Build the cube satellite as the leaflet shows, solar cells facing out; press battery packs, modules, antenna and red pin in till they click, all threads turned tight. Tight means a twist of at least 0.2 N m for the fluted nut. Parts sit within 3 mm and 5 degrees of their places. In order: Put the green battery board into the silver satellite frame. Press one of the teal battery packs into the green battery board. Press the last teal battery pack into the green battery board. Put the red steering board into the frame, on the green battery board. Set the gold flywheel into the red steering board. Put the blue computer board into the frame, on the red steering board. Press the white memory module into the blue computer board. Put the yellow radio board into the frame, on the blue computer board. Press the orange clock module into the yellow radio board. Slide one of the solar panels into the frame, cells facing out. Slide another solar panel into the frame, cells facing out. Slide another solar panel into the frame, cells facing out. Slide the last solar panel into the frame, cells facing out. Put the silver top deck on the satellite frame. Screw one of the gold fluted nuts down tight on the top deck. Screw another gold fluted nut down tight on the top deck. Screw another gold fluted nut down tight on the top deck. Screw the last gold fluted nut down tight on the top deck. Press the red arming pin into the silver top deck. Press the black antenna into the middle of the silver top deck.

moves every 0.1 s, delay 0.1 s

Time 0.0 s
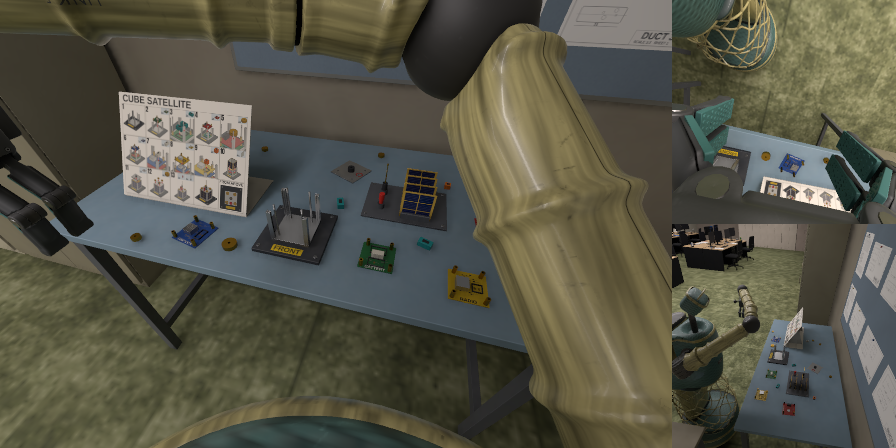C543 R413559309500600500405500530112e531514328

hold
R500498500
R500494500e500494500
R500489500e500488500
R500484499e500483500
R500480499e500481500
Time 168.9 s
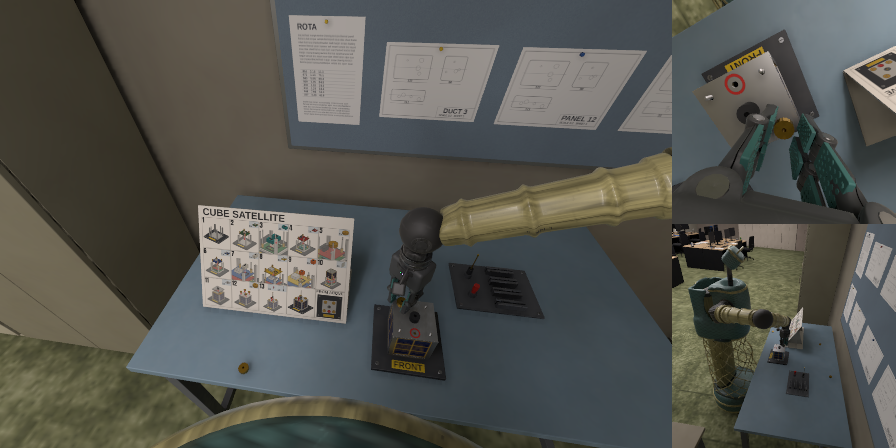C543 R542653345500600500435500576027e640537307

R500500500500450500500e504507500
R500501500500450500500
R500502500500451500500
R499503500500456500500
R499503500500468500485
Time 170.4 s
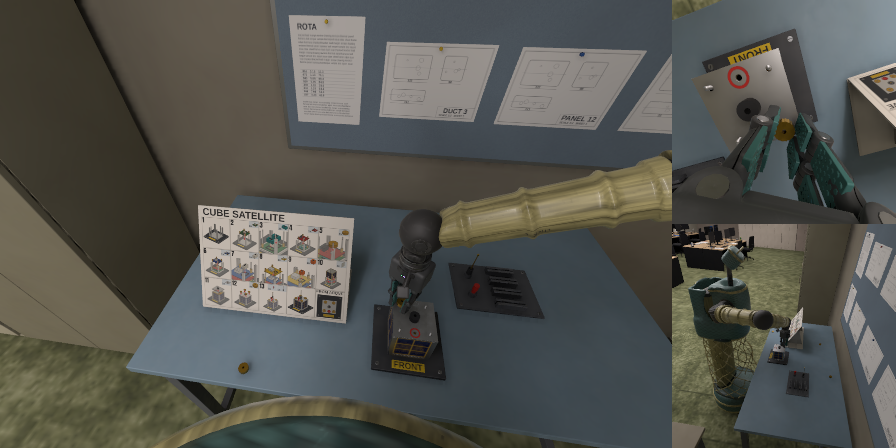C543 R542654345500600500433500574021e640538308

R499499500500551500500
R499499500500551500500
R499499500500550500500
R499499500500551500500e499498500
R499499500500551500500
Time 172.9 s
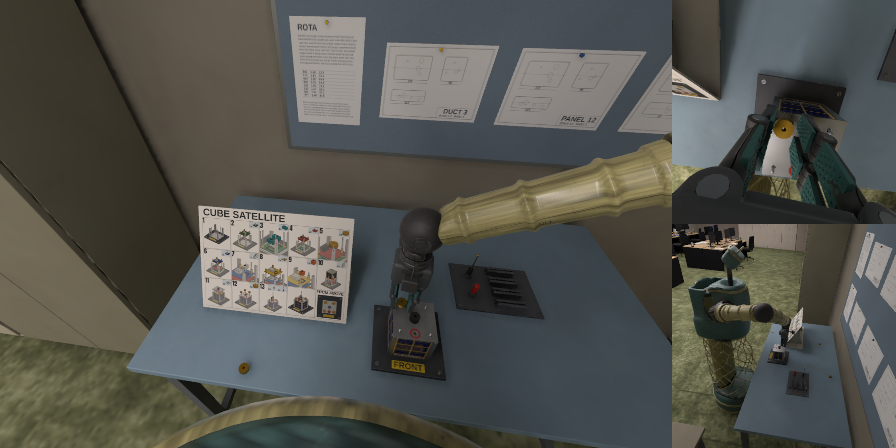C543 R543653345500600500598500482027e636530307

R500500500500449500500
R500500500500449500500
R499500500500449500500
R499500500500449500500
R500499500500449500500e505508499
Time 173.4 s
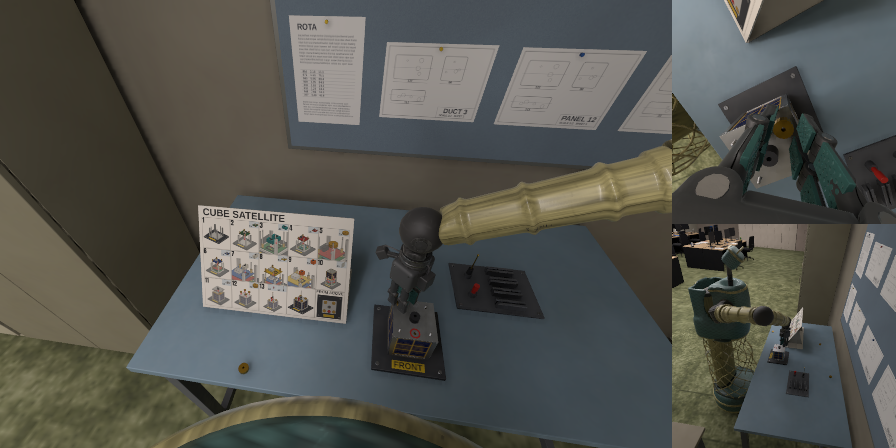C543 R542653345500600500570500572027e638534307

R500499500500449500500
R500500499500449500500
R499500500500448500500
R499500500500450500500
R500500500500450500500e505508499
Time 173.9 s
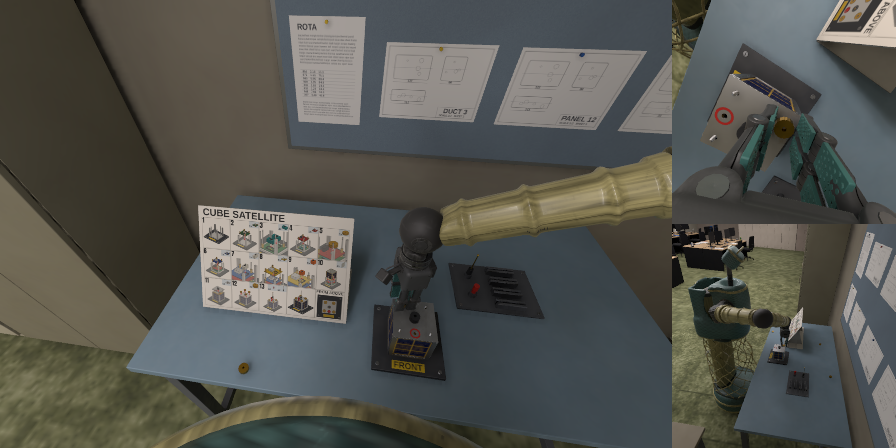C543 R542653345500600500478500598027e640537307

R500500500500449500500
R500500500500449500500
R499500500500449500500
R499500500500449500500
R500501500500449500500e501508501
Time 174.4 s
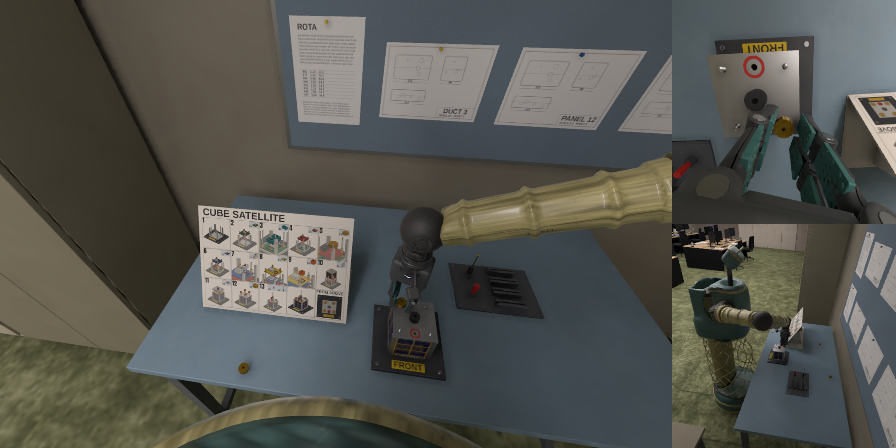C543 R542653345500600500411500546027e641540307

R500502500500451500500
R500503500500457500500
R500503500500468500485
R499503500500494499500
R500501500500521499500
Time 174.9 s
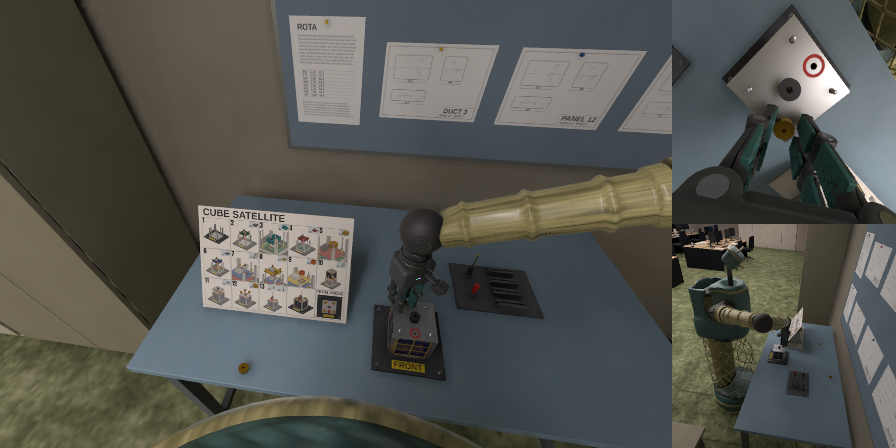C543 R542654345500600500410500456025e642542307

R499501500500539500500e500500500
R500500500500548500500
R499500500500551500492
R499500500500552500500
R499500500500552500500e500499500
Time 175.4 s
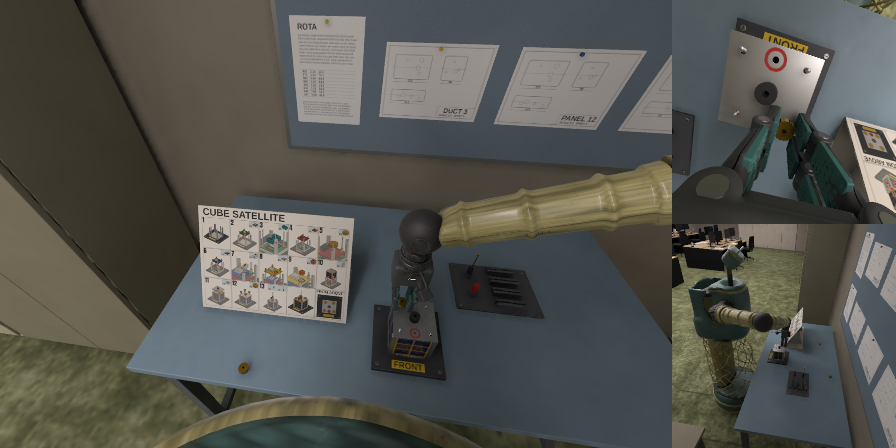C543 R542654345500600500401500514019e641541307

R499500500500551500500
R499500500500551500500
R499500500500551500500
R499500500500551500500e499498500
R499500500500551500500
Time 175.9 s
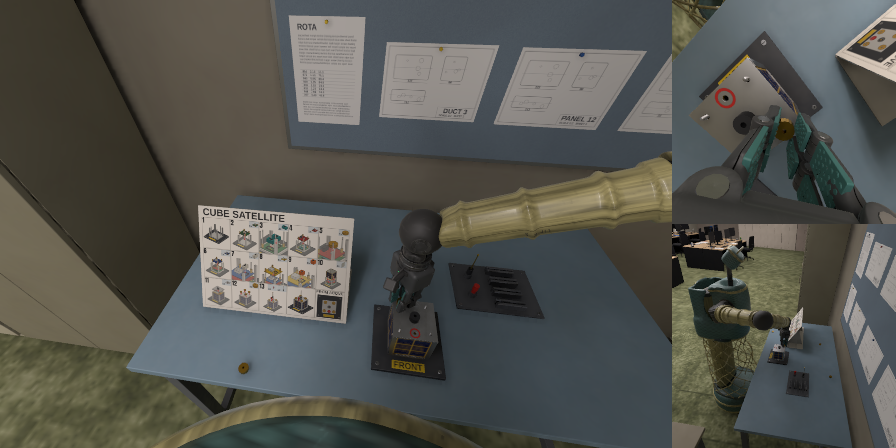C543 R542654345500600500466500594019e640539307

R499500500500552500500
R499500500500551500500
R499500500500550500500e497497501
R499500500500551500500
R499500500500552500500
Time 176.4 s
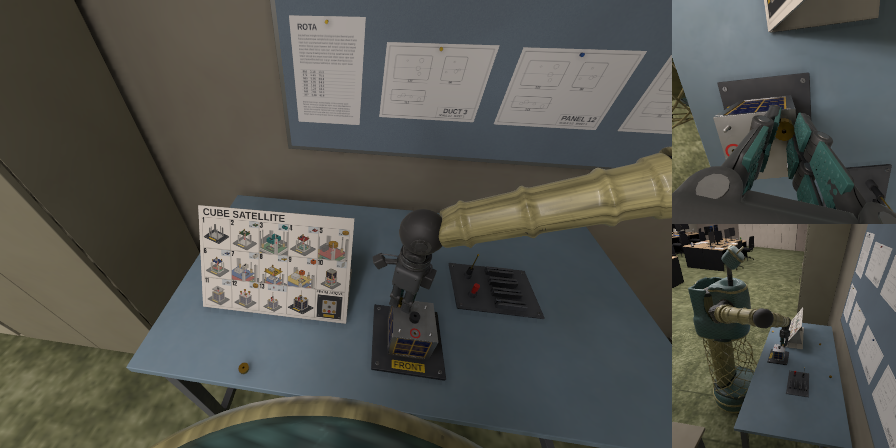C543 R543654345500600500551500586019e639537308

R499500500500551500500e498497500
R499500500500551500500
R499500500500551500500
R499500500500551500500
R499500500500552500500e497496501
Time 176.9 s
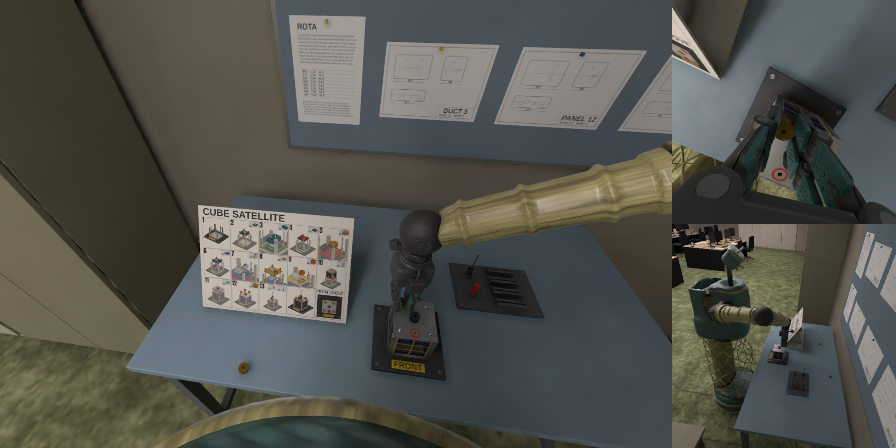C543 R542654345500600500600500496019e637534308

R499500500500549500500
R500500500500543500500
R499500500500534500500
R499500500500519500500
R500500500500506500500
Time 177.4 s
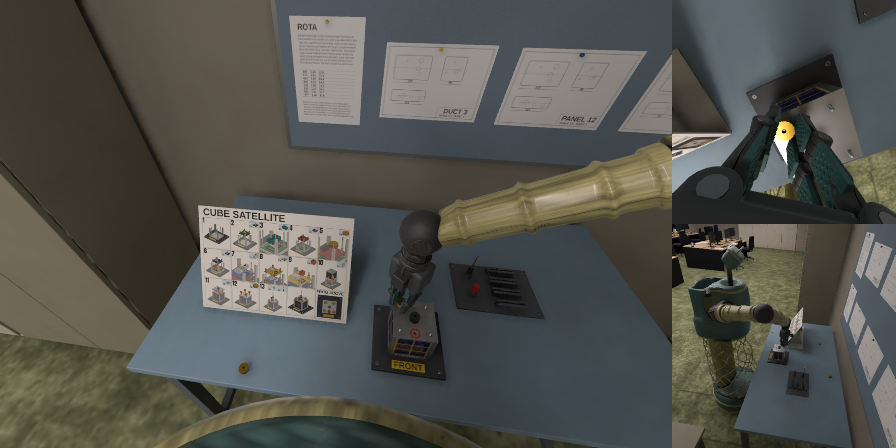C543 R543655345500600500562500422019e636531308

hold
hold
R499498500500486500510
R499497500500471500507
R500495500500460500500e506504497
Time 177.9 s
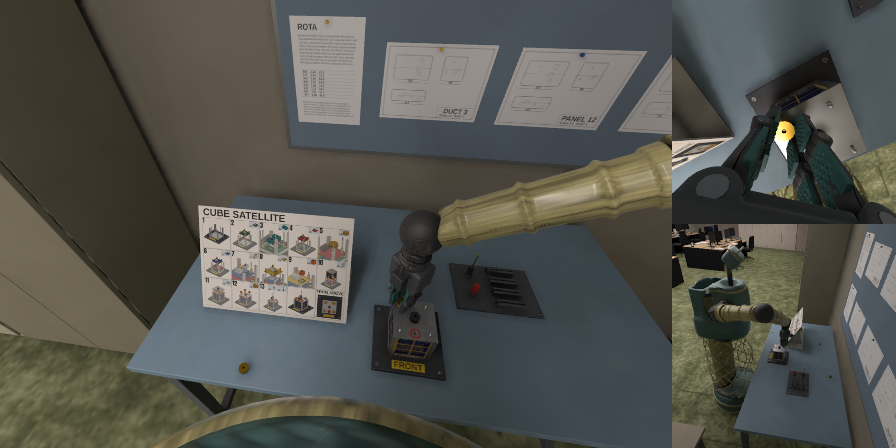C543 R542654345500600500565500424020e635531308

R500497500500452500500e507508498
R500499500500449500500
R500500500500449500500
R499500500500450500500
R499500500500449500500e504507500
